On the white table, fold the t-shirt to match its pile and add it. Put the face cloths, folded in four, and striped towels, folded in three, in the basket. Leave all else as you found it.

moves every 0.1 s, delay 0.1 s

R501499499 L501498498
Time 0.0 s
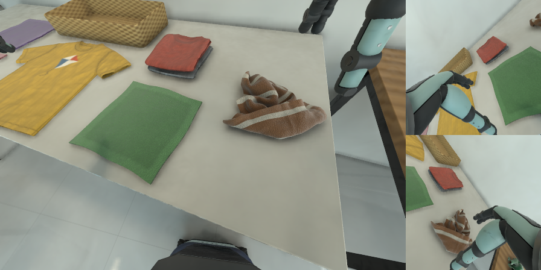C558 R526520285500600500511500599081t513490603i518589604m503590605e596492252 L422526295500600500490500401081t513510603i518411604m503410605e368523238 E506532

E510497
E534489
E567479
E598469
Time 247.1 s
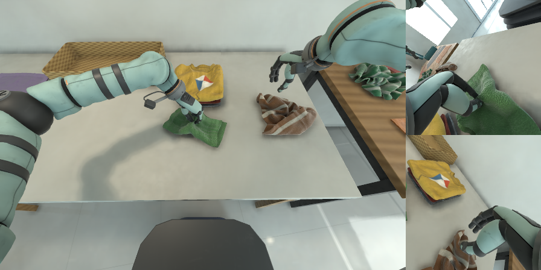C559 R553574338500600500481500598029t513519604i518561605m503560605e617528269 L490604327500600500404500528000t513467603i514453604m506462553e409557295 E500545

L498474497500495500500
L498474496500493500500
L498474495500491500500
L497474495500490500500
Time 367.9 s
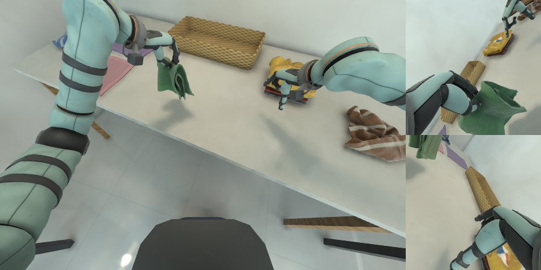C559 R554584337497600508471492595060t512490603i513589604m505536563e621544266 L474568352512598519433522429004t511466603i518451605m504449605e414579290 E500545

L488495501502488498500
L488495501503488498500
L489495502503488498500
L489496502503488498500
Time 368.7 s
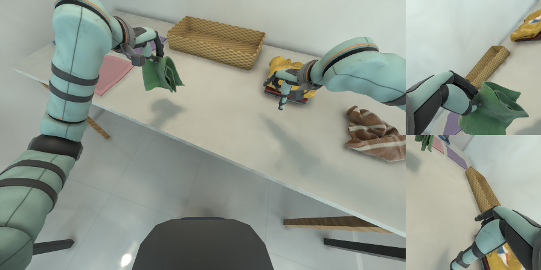C559 R554584337497600508471492595060t512490603i513589604m505536563e621544266 L464565355508595530463531412004t510466603i518451605m504448605e410581287 E500545

L488497502502488498500
L488497503502488498500
L488497503503488499500
L489497503503488499500
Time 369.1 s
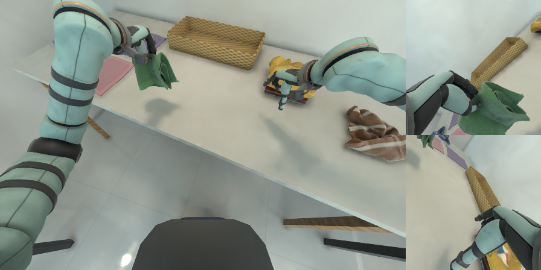C559 R554584337497600508471492595060t512490603i513589604m505536563e621544266 L459564357505594535481535408004t510466603i518451605m504448606e410582286 E500545

L490498503503489499500
L491498502502491499500
L493498501502493499500
L495498501502495499500
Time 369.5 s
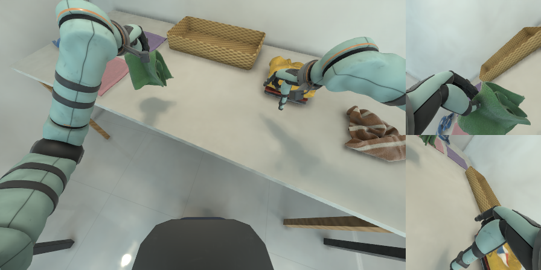C559 R554584337497600508471492595060t512490603i513589604m505536563e621544266 L455564359501592538496538408004t509466603i518452605m504448606e411583286 E500545

L498499500
L499499499500499500500
hold
hold
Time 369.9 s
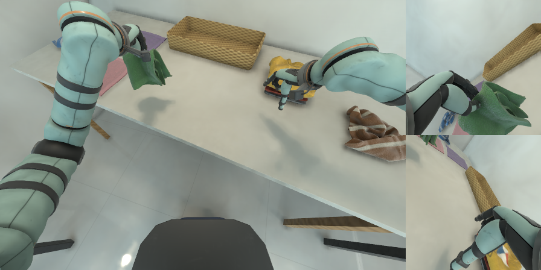C559 R554584337497600508471492595060t512490603i513589604m505536563e621544266 L454564360500592540499540408004t509466603i518452605m504448606e411583286 E500545

hold
hold
L500498499
L501498499
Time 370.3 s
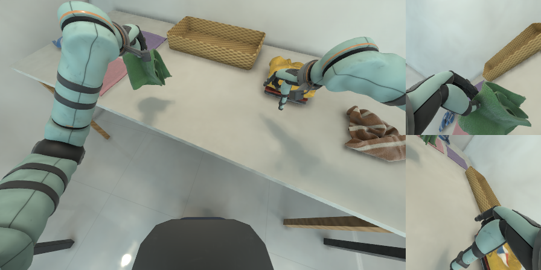C559 R554584337497600508471492595060t512490603i513589604m505536563e621544266 L454564360500592539499539408004t509466603i518452605m504448606e411583286 E500545

hold
hold
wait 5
B501501499
B504506495
